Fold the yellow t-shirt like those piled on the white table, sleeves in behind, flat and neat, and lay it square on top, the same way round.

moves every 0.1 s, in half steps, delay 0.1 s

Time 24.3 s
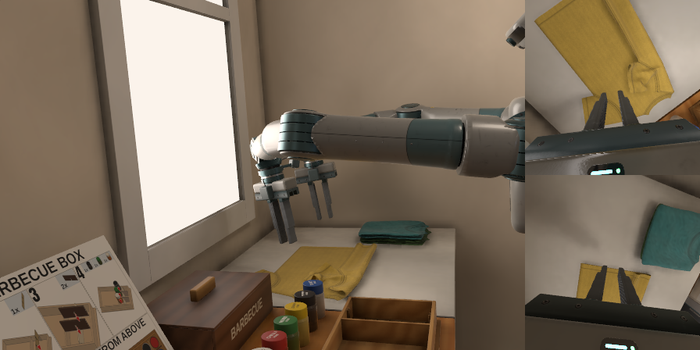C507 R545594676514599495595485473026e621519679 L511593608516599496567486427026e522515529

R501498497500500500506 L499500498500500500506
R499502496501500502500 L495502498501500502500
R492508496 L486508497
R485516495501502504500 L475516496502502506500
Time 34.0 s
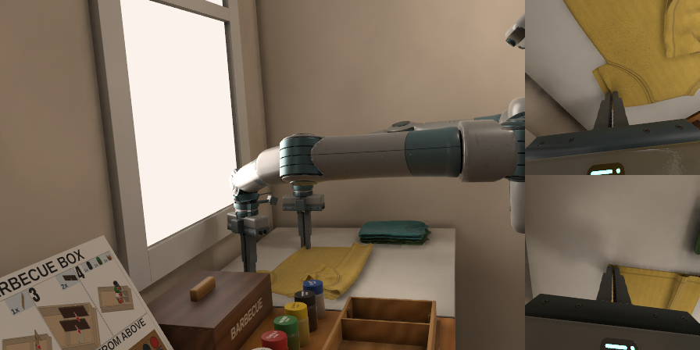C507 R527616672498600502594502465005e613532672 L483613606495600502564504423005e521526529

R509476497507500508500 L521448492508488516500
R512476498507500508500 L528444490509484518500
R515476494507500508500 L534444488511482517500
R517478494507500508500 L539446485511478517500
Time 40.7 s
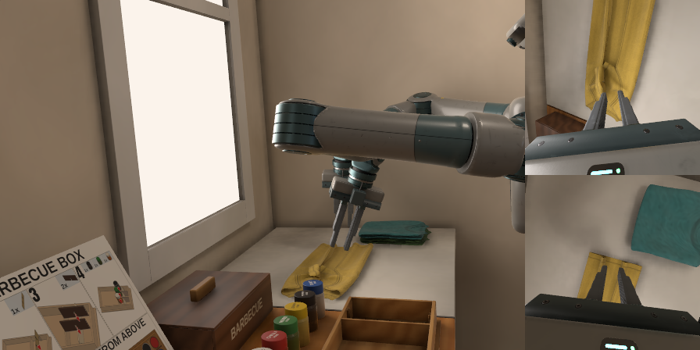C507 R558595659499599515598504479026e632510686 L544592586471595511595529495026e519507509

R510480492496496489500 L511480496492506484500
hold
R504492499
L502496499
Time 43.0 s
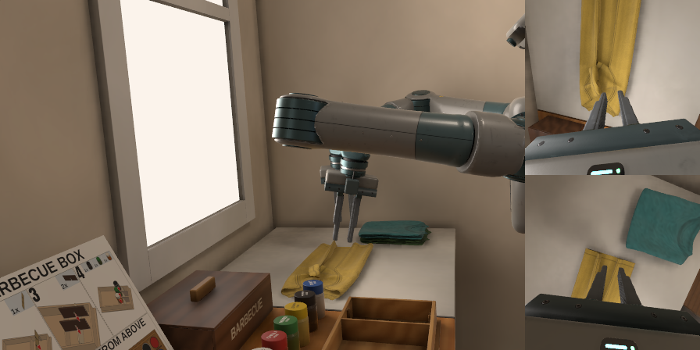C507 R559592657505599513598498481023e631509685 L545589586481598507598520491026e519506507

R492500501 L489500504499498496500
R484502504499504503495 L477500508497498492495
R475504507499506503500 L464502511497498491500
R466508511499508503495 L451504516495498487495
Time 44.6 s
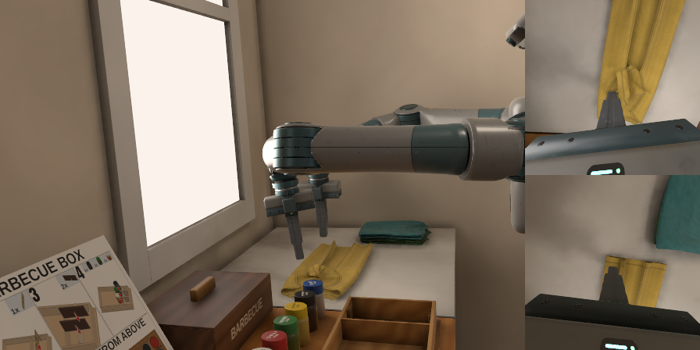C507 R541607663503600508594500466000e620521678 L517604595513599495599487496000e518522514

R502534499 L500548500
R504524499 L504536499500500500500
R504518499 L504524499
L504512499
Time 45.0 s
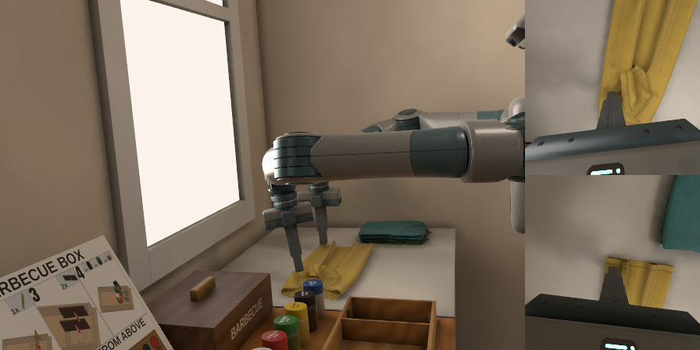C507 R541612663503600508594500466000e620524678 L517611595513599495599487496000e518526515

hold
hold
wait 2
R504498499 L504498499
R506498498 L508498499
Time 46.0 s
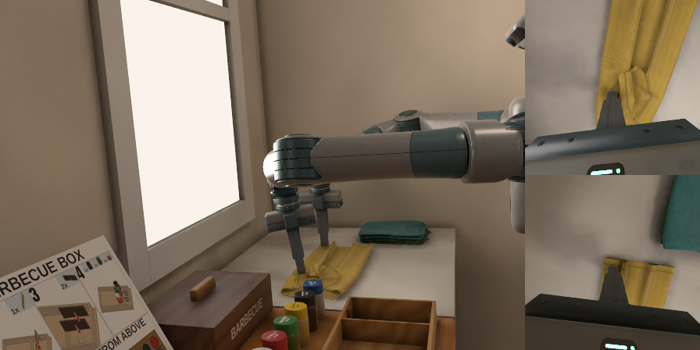C507 R542613663503600508594500466000e621524680 L519611595513599495599487496000e518526515

R523502492e508494505 L539498496
R524502491e509498507 L541498496
R524502491e509498507 L544498497
R524502491 L542496497
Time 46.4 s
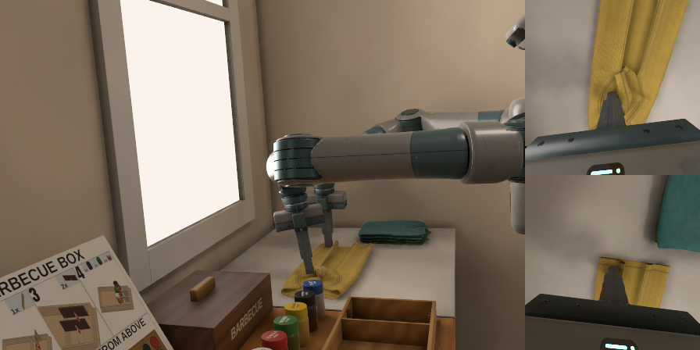C507 R546613662503600508594500465000e623523681 L525611594513599495599487496000e518526514

R524502491 L544496497
R524502491 L541496496
R523502492 L539494496
R521502492 L533494496
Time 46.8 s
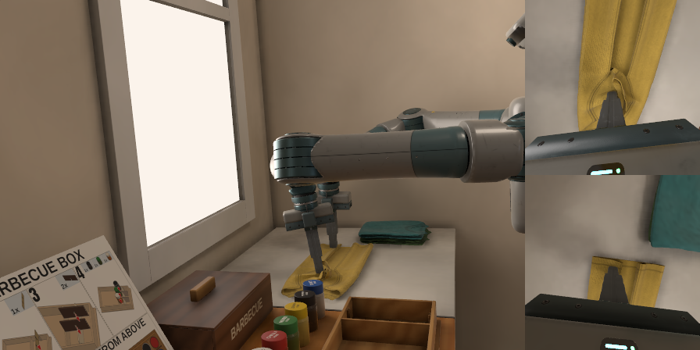C507 R549614661503600508594500465000e625523683 L532611594513599495599487496000e518525514

R517500494 L526496497
L518496498
R508498497 L512498498
hold
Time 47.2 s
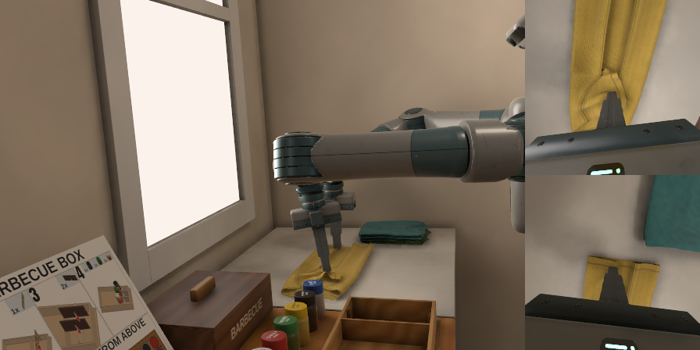C507 R551614660503600508594500465000e626523684 L535611593513599495599487496000e518525514

hold
hold
hold
R502502499 L502504499
R502504499 L502512499
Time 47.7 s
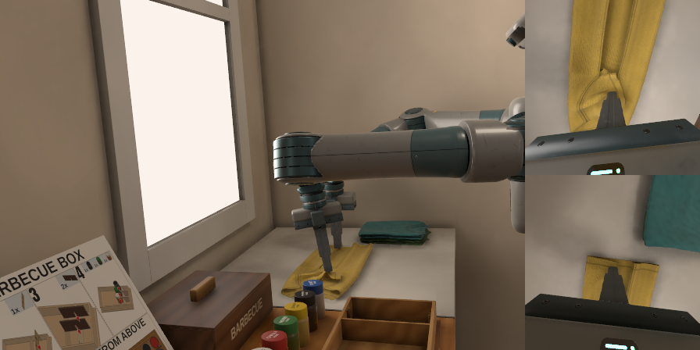C507 R552614660503600508594500465000e626523684 L536611593513599495599487496000e518525514

R502506499 L502518499
R502506499 L502520499
R502504499 L504516499
R502504499 L504510499
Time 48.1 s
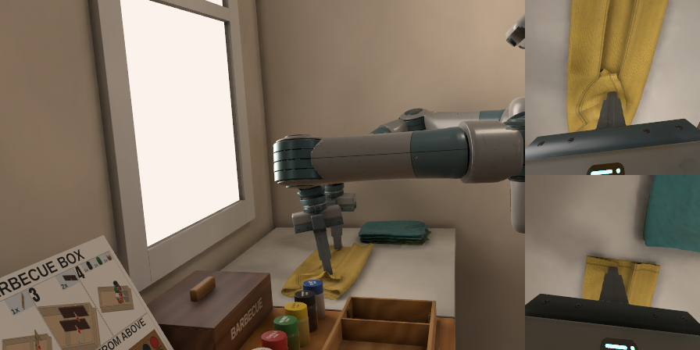C507 R552615660503600508594500465000e626524684 L536614593513599495599487496000e518527514

L504506499
R502500499 L502504499
L502504499
L502504499
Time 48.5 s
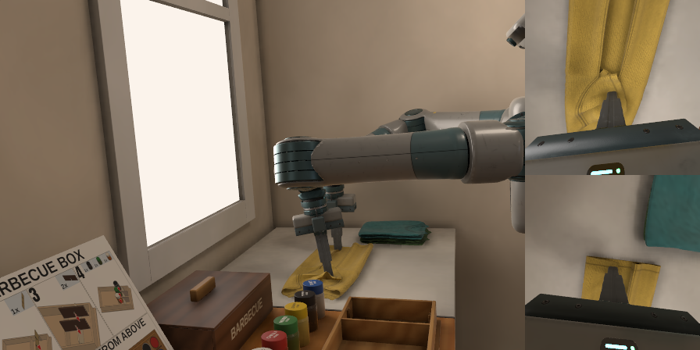C507 R552616660503600508594500465000e626524684 L536615593513599495599487496000e518528514

R502500499
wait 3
R502494499 L502496499
R502488499500498500500 L502488499
R502476499500496500500 L502474499500498500500
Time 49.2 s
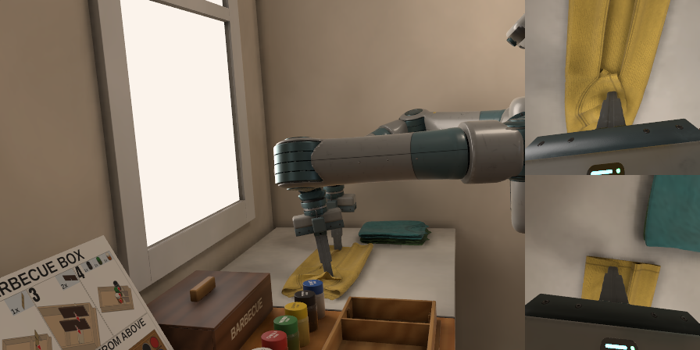C507 R552615660503600508594500465000e626524684 L536615593513599495599487496000e518528514

R503464497500494500500 L500462500500496500500
R503452497500492500500 L501450502
R504446494500488500500 L500444504498492501500
R504446494499476498500 L498442507499482503500
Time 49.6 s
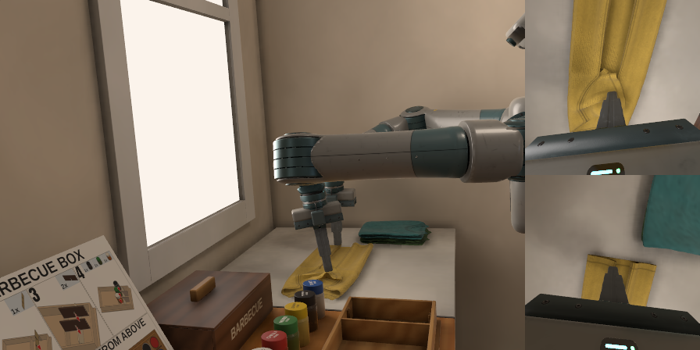C507 R552609660503600508595500469000e627521684 L536608594513599495599487498000e518524514

R504450492497464499500 L496444512498468505500
R502454489497454497500 L495450521498458505500
R503454484497450497500e499478496 L495452532496450506500
R501456480499446496500e495476493 L494454543496448506500
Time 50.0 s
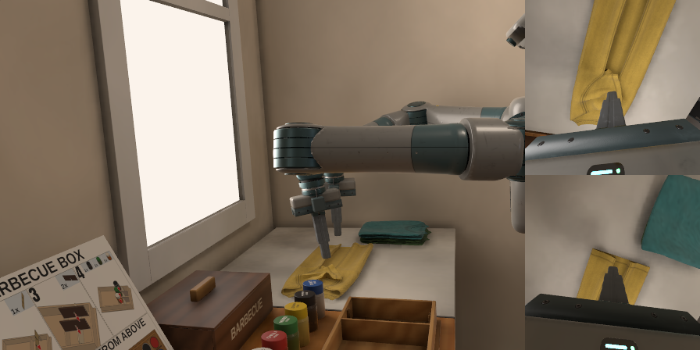C507 R552601658502600507600498494000e628517685 L535599597511599496597490522000e518519515

R502460476499446496500 L493458551496446508500
R501466474499446496500 L492460560496448508500
R500468472497448497500 L492466565496448508500
R500474472497452497500 L492472565498454507500
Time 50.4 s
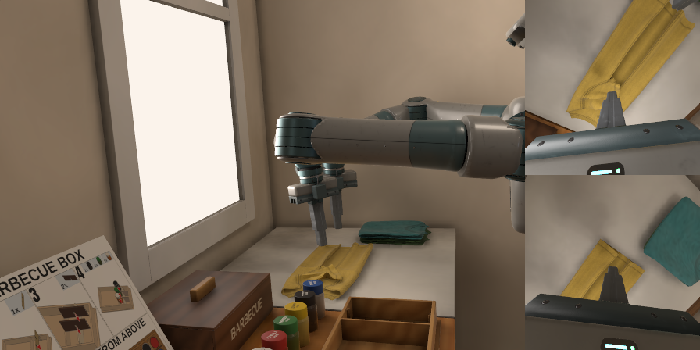C507 R552596654502600507598497520000e628514684 L533594605509600497589494546000e520515523

R501480474497458497500 L492478560498460505500
R501486478499468498500 L494484547500470504500
R500492483499478498500 L497490533499478503500
L499494520
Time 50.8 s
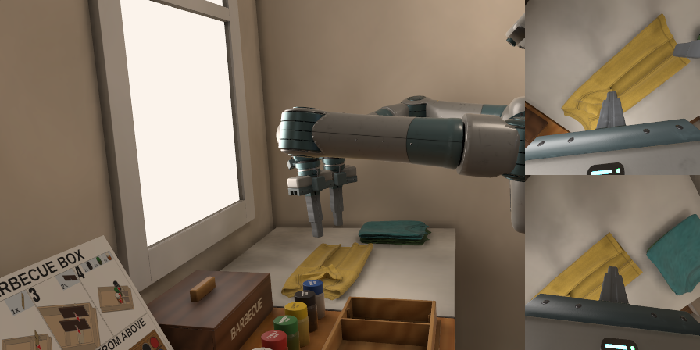C507 R552594651502600507592496539000e627513683 L532591614507600497578496562000e523513531

L501496508501494502500
R501498497500498500500
hold
hold
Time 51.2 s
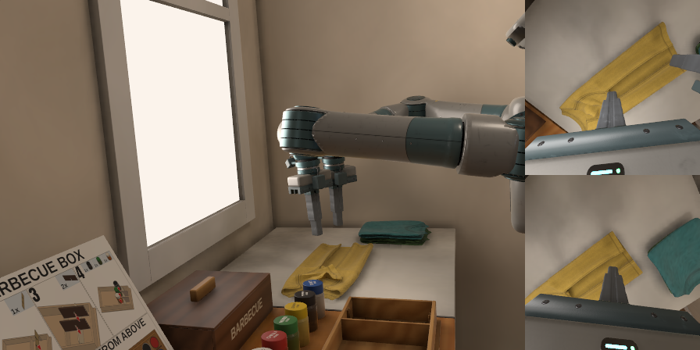C507 R552594650502600506591496541000e626513683 L532591615506600498577497564000e523513532

hold
B498502495
B494510481
B488519463
B484526449
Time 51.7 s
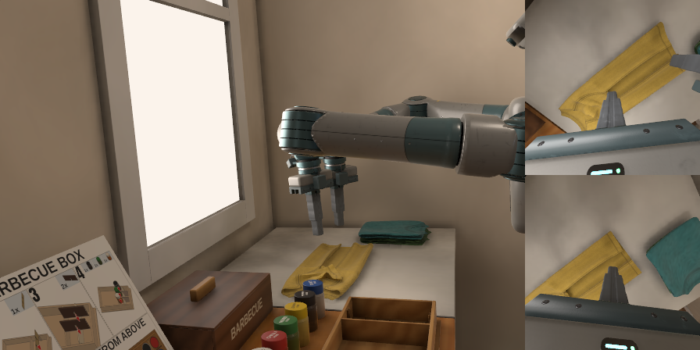C507 R555594652502600506592496538000e634513681 L535591618506600497579497561000e523513535

B483527447
B486523455
B492514473
hold
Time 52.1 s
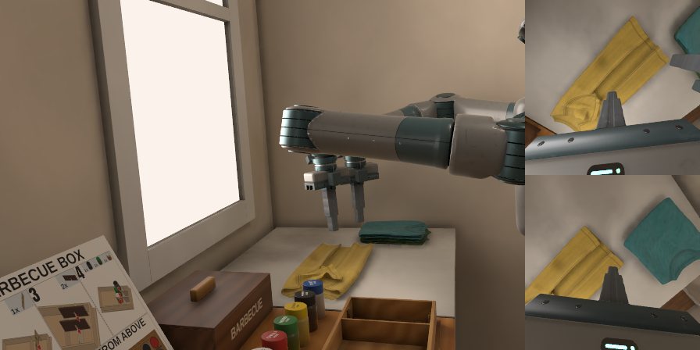C507 R572593654503600506597496525000e651513673 L546591622506600497587497550000e523513543

hold
hold
hold
hold
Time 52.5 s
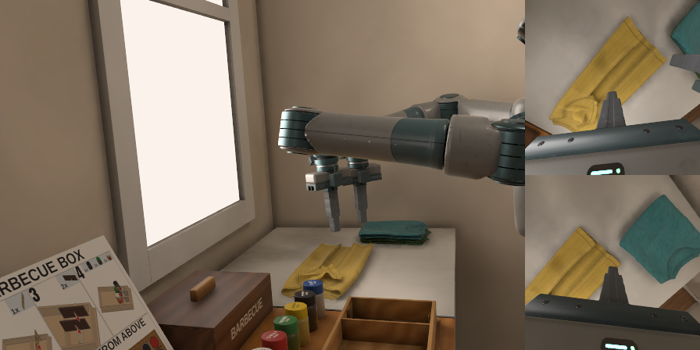C507 R572594655503600506597496525000e651513674 L546592624506600496587497549000e523513544

hold
hold
L500500500
hold
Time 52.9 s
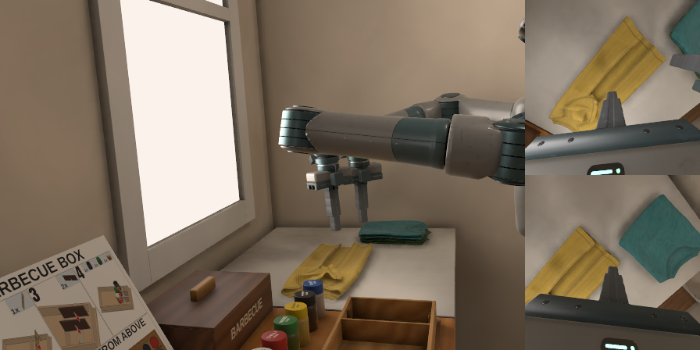C507 R572594655503600506597496525000e651513674 L546591624506600497587497549000e523513544

hold
hold
R502498499501498502536 L496498498500500500536
R503498498 L492498498
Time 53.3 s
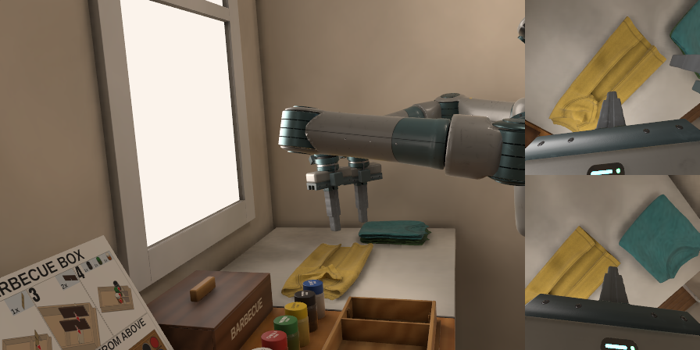C507 R572594655503600506597496525013e651513674 L546591624506600497587497549013e523513544

R506498499500496504500 L483498498500498500500
R506498499500494504500 L474498499500496500500
R508500498501490509500 L463500501500494500500
R508500498502488511500 L455500503502494499500
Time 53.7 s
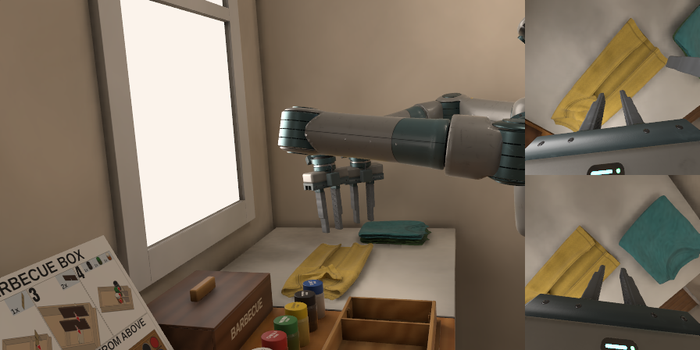C507 R572594655500600506596498528036e653513675 L542591624506600496586497551036e522513543

R510502497503484512500 L452502505502492499500
R510502497501482513500 L452502509503490501500
R505506497503472512500 L456504512501482502500
R503508498503464510500 L461504516499474503500
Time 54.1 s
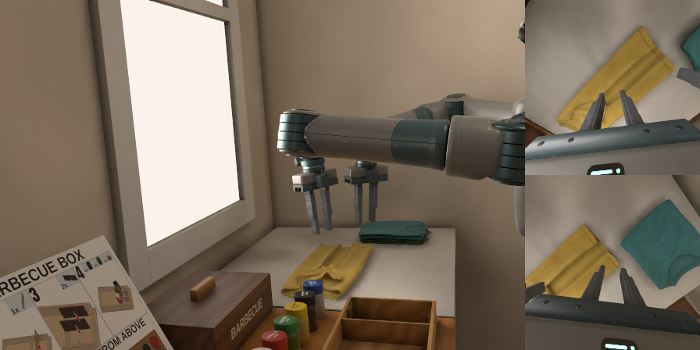C507 R574594655493599507593504537036e659514677 L535592625507600498583496555036e522515542

R498510497505456509500 L469508523498466501500
R497512495507454508500 L478510529498460501500
R494514494507452508500 L488514535498458501500
R496516493506452506500e510512506 L496516540497456502500
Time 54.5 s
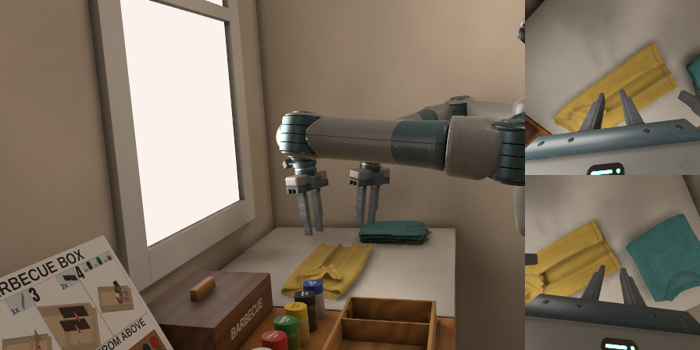C507 R573597654486599508579507561036e661517679 L530594630507600498568497573036e524516546

R494518494506454506500 L506518545498460504500
R494518494506456503500 L514518552499464503500
R494518494506458503500 L525520562499468503500
R494518497507458500500 L530520571499470503500
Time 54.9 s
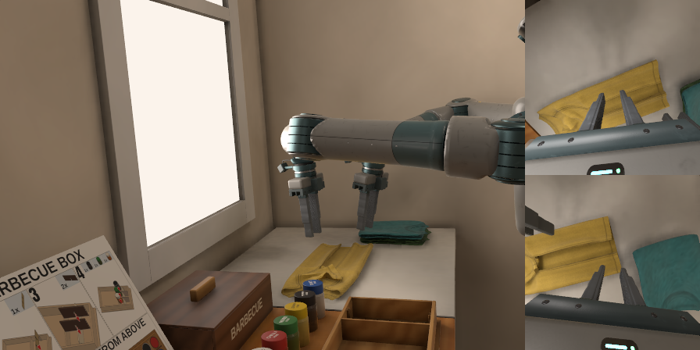C507 R572600654482598507564506577036e662518679 L532597637507600498554498584036e529518554

R494518497507460500500 L534522577499472503500
R494520497509460499500 L537522578500474504500
R494522497507466500500 L535524572500478504500
R492522495507474500500 L535526563502482503500
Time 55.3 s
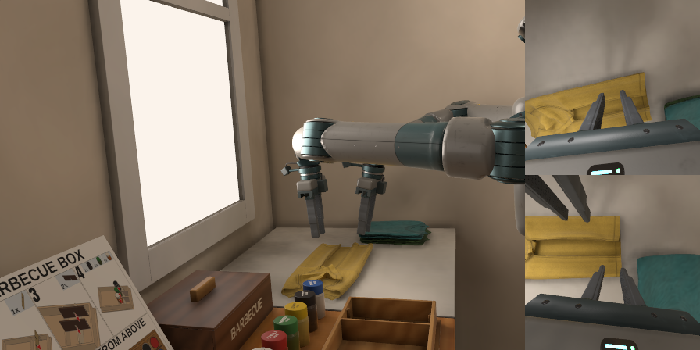C507 R571603653481598507544502590036e662520679 L538601651505600497540500592036e538522567

R494522497504482500500 L531530553502488503500
R492522495504488500500 L529530546
R494522497502492499500 L526528536502496503500
R495520496502494499500 L523526528
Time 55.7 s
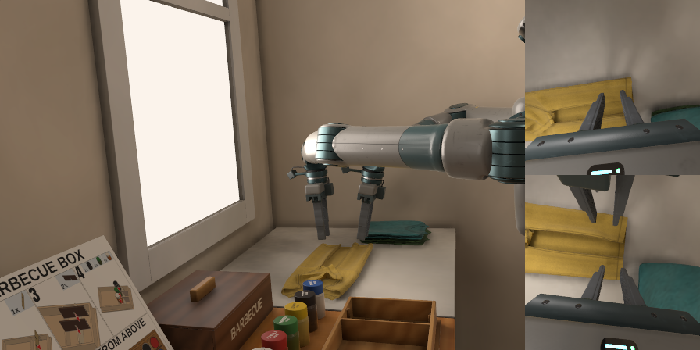C507 R570607653481598507537500593036e660523679 L542606659504600498536500593036e547526575

R495516496500494500500e488508495 L518524519502496503500
R497512495 L515518514
R498508497 L510514508
R498504497502498499500 L508508505
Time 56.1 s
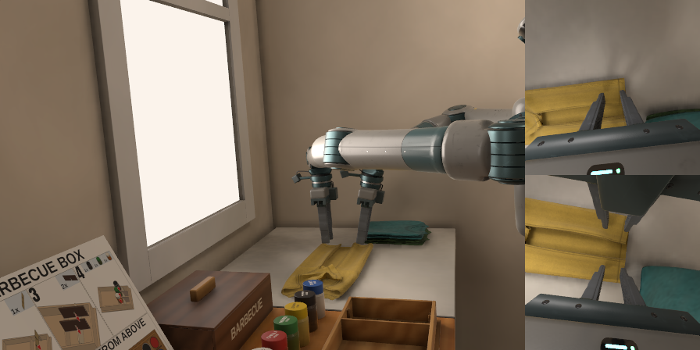C507 R569609653480598507535500594036e659523678 L544609661503600499535500594036e551529578

hold
hold
hold
hold
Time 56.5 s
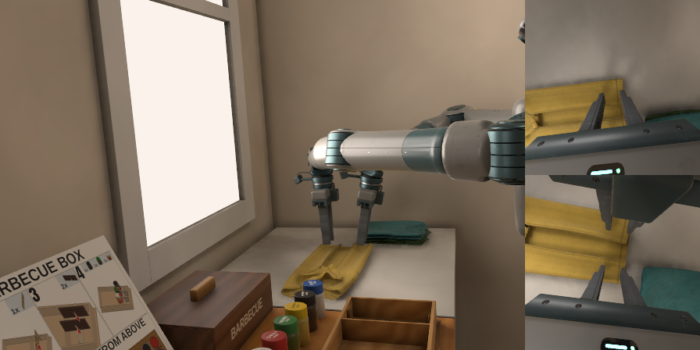C507 R569610653481598507535500594036e659523678 L545610662503600499535500594036e551529578

hold
hold
L501498495
L500498493
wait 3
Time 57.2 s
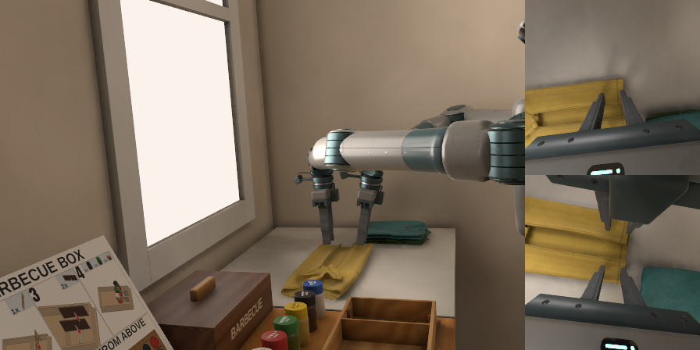C507 R569610653481598507535500594036e659523678 L545610662503600499535500594036e551529578

hold
R499504498 L501502497
R499512498 L501510497
R500520500 L502520496
R500524500 L502526496
R500520500 L502524496
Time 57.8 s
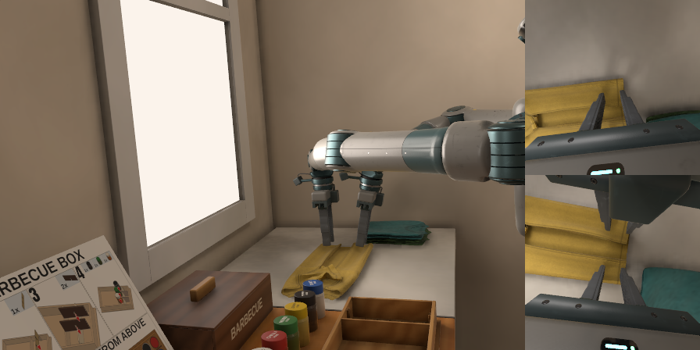C507 R569613653481598507535500594036e658525678 L545613662503600499535500594036e551531578

R498514501 L501518497
R500510500 L501512497
R499508498 L500508496
R499506498 L501506495
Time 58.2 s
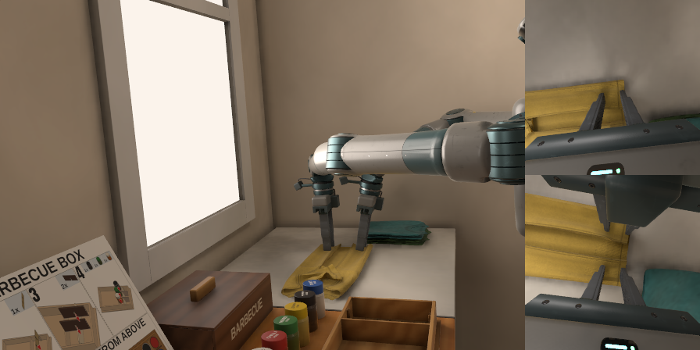C507 R569615654481598507535500594036e658527678 L545615662503600499535500594036e552533579

R499506498 L501506495
R499506498 L502508496
hold
hold
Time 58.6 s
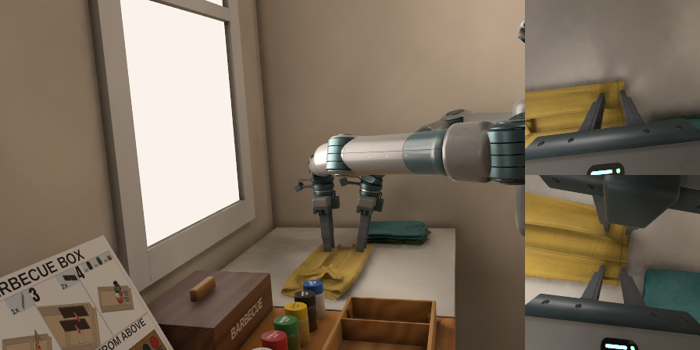C507 R568615654481598507535500594036e658527678 L545616662503600499535500594036e552533578

hold
R499504498500500500497 L500506496499500498497
L500504496499500498496
R499504498500500500497
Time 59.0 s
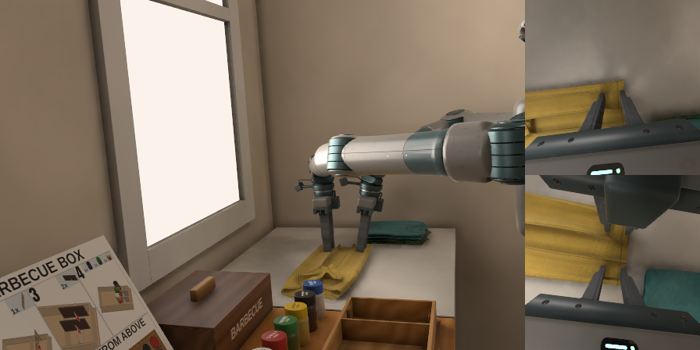C507 R568615654481598508535500594033e658527678 L545616662503600499535500594032e552533579

L501506495500500500497
R501504497500500500497
L501504495498500501497
R501504497500500500497
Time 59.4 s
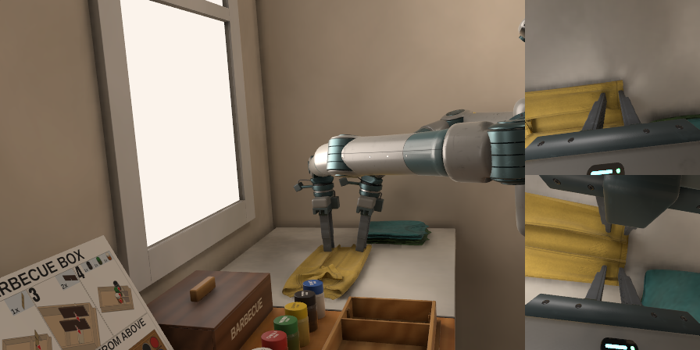C507 R568615654481598508535500594028e658527678 L545616662503600500535499594027e551533578

L501504497498500501497
R501504497500500500497
L500504496500500500497
R501504497500500500497
